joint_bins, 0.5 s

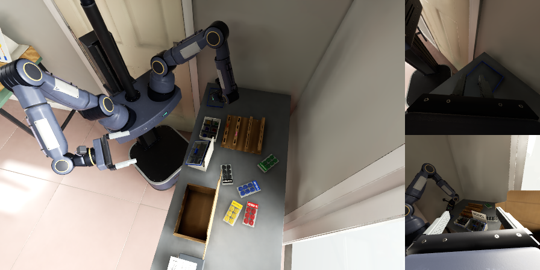R joints 38 4 3 117 62 83 56, 385 -220 393, 39 91 -16, 90 -41 -12, 110. L joints 20 45 -5 106 -41 74 -2, 257 382 90, -72 20 -66, 26 96 0, 29. Torso joints 575. Base. Camera 869 -263 1131, -38 32 -87, 70 71 -4

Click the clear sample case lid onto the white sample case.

128 128 128 128 128 128 129 255 109 140 117 164 46 107 130 67 127 128 128 128
